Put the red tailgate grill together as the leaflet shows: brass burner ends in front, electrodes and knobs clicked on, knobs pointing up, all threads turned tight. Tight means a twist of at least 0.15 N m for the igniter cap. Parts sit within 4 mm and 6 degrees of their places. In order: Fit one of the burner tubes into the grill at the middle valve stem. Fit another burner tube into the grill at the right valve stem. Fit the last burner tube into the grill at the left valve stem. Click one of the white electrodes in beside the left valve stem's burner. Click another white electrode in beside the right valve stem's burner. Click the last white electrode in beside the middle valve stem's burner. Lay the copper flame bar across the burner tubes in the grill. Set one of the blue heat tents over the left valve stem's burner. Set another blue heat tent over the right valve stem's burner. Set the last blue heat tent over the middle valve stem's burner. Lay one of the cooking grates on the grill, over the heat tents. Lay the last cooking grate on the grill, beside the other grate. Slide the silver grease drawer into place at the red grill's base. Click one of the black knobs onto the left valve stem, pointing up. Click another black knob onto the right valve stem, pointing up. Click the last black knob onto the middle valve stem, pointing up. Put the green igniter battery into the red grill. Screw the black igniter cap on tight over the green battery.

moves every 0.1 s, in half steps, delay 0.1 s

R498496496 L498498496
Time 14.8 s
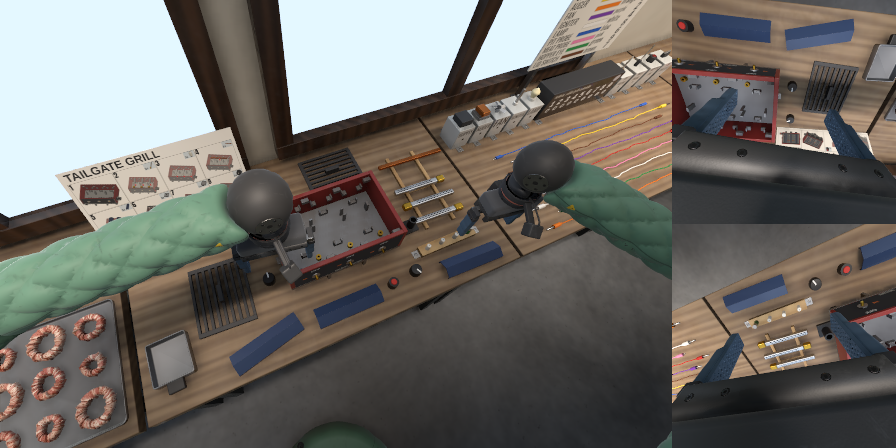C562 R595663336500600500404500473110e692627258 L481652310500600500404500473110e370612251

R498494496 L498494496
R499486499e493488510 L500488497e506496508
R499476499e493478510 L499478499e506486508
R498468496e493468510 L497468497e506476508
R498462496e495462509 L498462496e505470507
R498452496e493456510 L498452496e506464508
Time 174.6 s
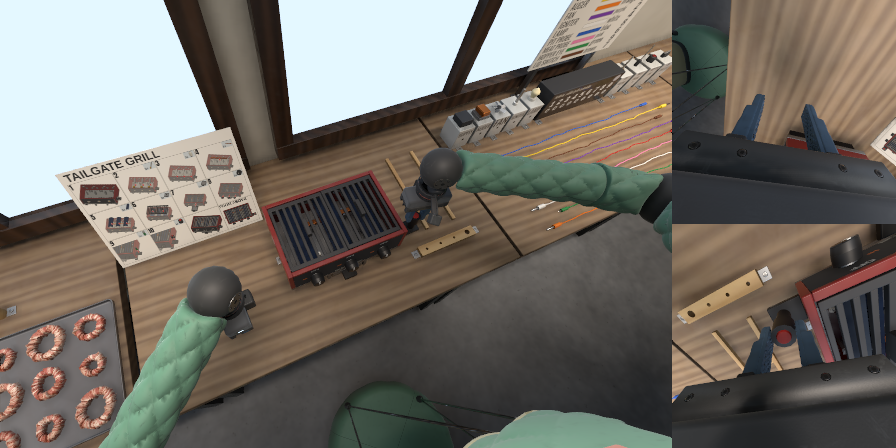C562 R565694358500600500401500489029e690640341 L457695291500600500455500589048e412666175

R500500497500606500500
R500500497500606500500
R500500497500608500500e485536484
R500500497500606500500
R500500497500600500500
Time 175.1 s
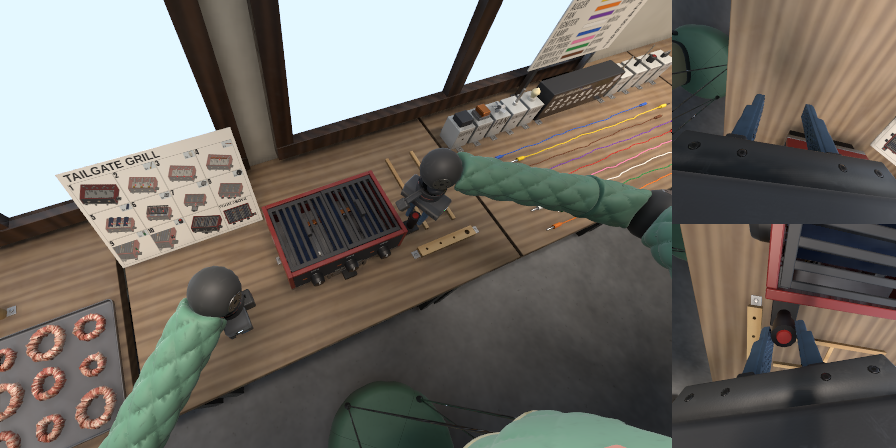C562 R565694358500600500435500576029e689649336 L457695291500600500455500589048e412666175

R500500497500564500500
R500500497500526500500
hold
hold
R501498499
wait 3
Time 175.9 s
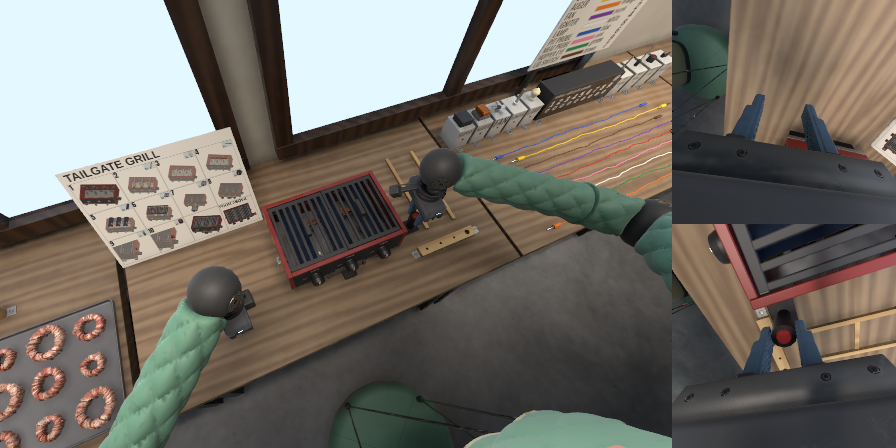C562 R565694358500600500468500595029e688654333 L457695291500600500455500589048e412666175

hold
hold
hold
hold
R501498499500500500510
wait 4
R501498499500472500500
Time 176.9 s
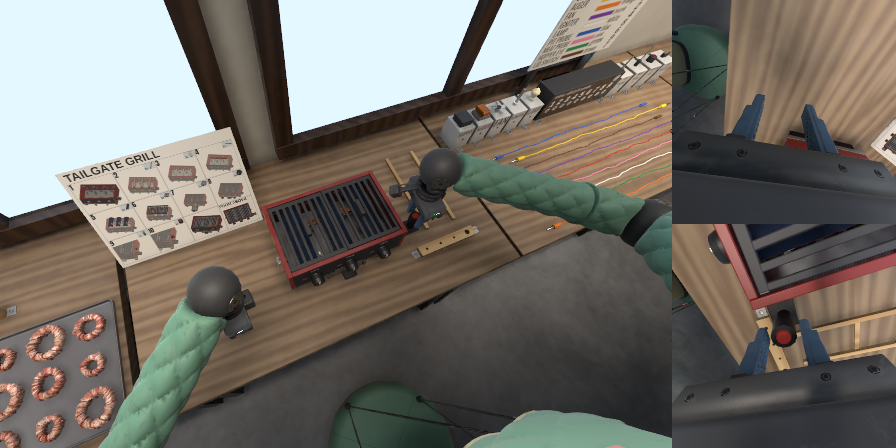C562 R565694358500600500467500595039e688654333 L456695291500600500455500589048e412666175

R501498499500430500500
R501498499500400500500
R503498497500392500500e501462525
R500496497500388500500
R501496499499388501500
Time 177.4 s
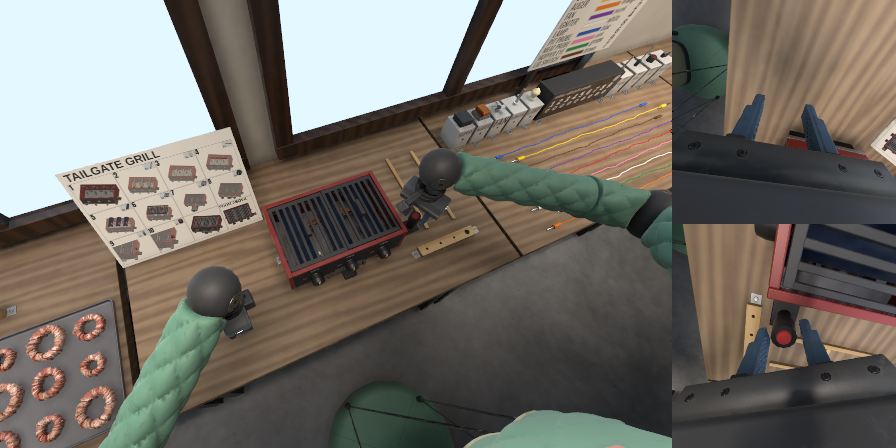C562 R565694358501600500418500557039e689648337 L457695291500600500455500589048e412666175

R501498499499388501500
R503498497500388500500e498466523
R500496497500388500500
R501496499500390500500
R501498499500390500500
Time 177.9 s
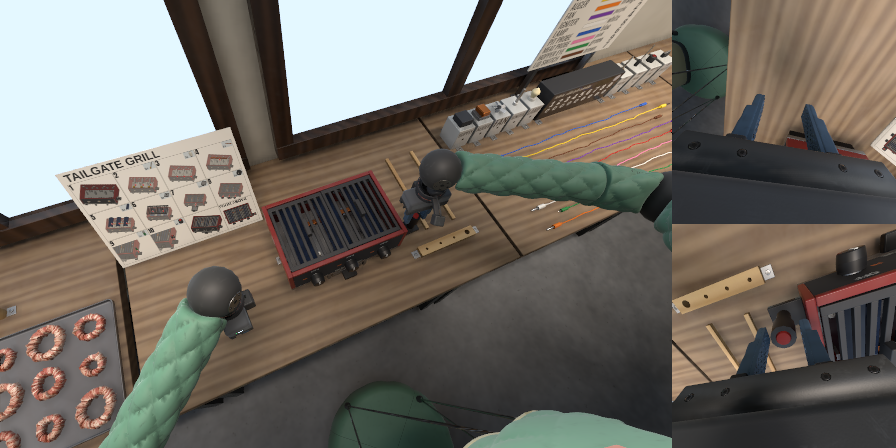C562 R565694358500600500409500460039e690639342 L457695291500600500455500589048e412666175

R501498499500386500500
R501498499500388500500e494470519
R503498497499390499500
R501496499500388500500
R501496499499390501500
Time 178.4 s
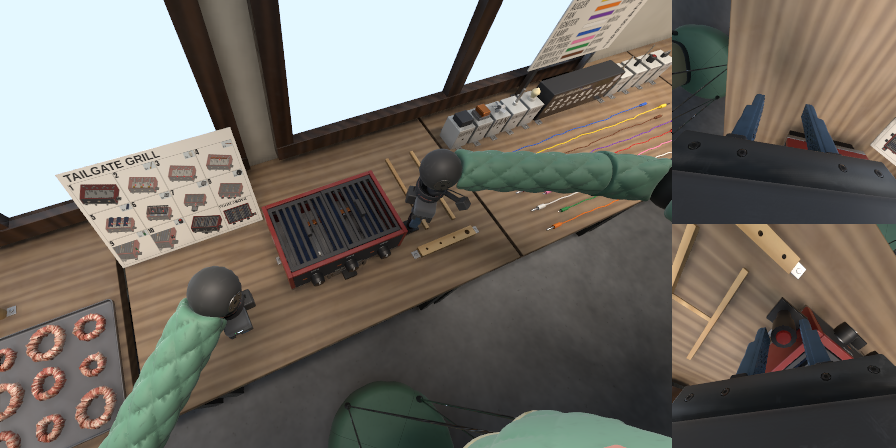C562 R565694358500600500487500401039e690631346 L457695291500600500455500589048e412666175

R501496499500388500500
R501498499500390500500
R501498499500388500500e491474516
R501496499500388500500
R501496499500390500500
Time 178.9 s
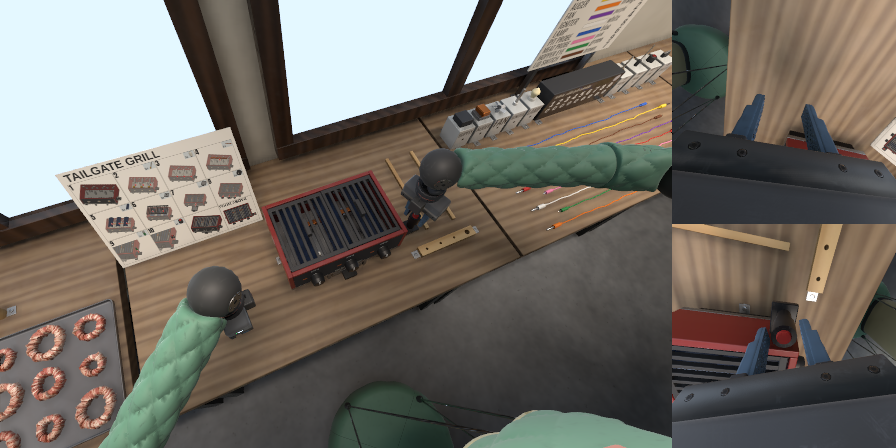C562 R565694358500600500577500436039e690625349 L457695291500600500455500589048e412666175

R500498497500388500500
R501496499500388500500
R501498496500388500500e489474515
R501498499500416500500
R501496499500458500500
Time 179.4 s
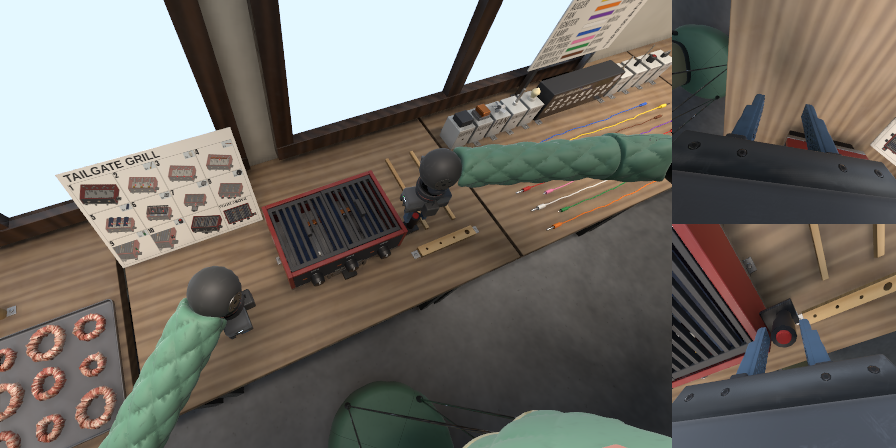C562 R565694358500600500595500531039e689618351 L457695291500600500455500589048e412666175

hold
R501498499500500500461
hold
hold
hold
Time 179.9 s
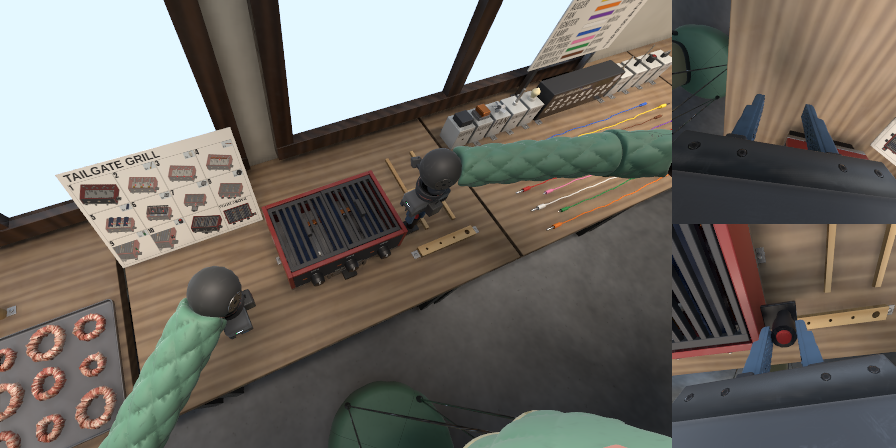C562 R565694358500600500588500548029e689617352 L457695291500600500455500589048e412666175

hold
R501498499500528500500
R501498499500572500500
R501498499500600500500
R501498499500608500500
R500498497501612501500
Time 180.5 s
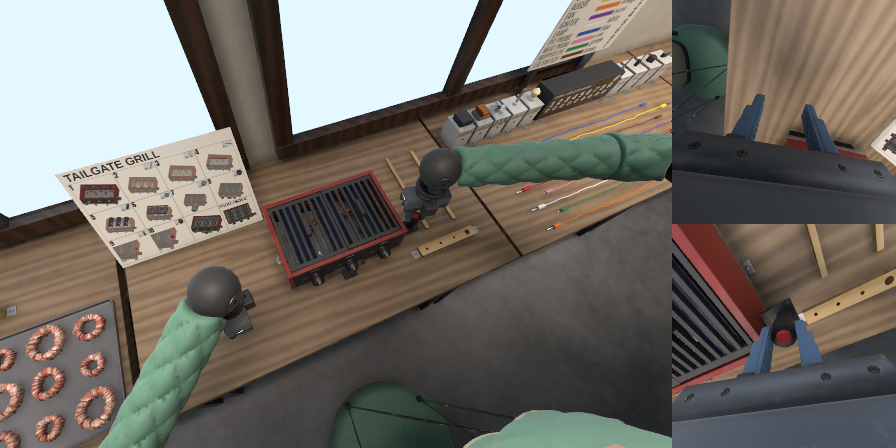C562 R565694358500600500600500507029e690620351 L457695291500600500455500589048e412666175

R500498497501610501500e495524493
R500498497500610500500
R500498497500610500500
R500498497501612501500
R500498497500610500500
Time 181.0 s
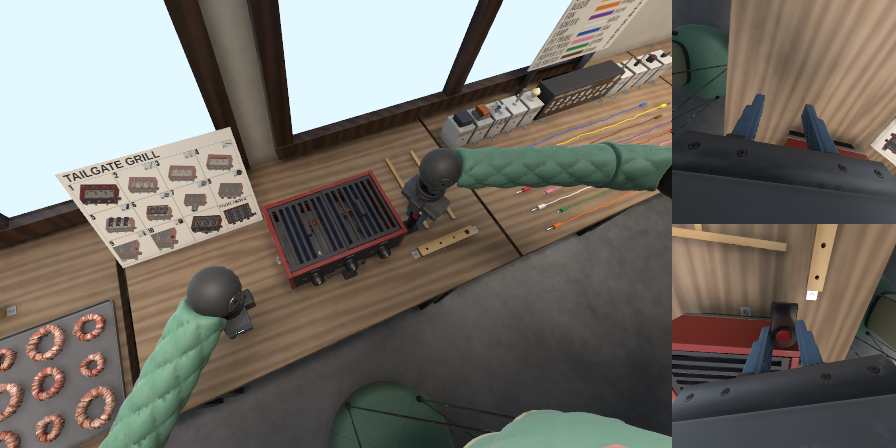C562 R565694358500600500558500418029e690626348 L457695291500600500455500589048e412666175

R500498497500610500500e495524493
R500498497501610501500
R500498497500610500500
R500498497500612500500
R500498497501612501500
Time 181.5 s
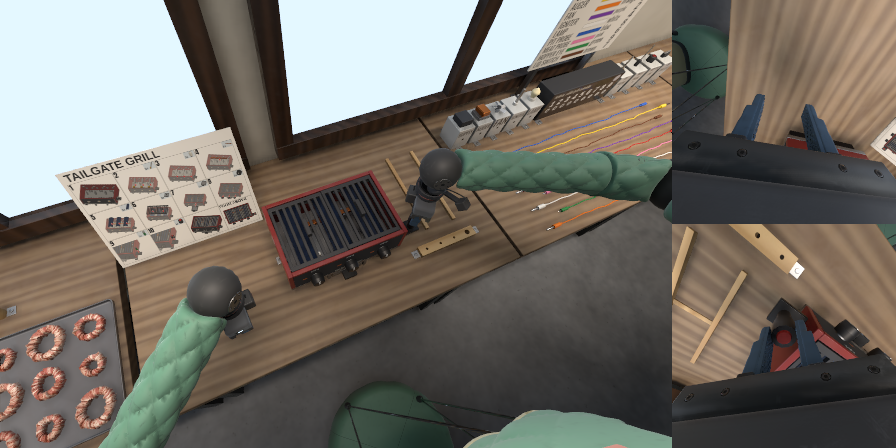C562 R565694358500600500463500407029e690633345 L457695291500600500455500589048e412666175

R500498497501612501500e491530489
R501498499500610500500
R501498499500612500500
R501498499501610499500
R501498499500610500500
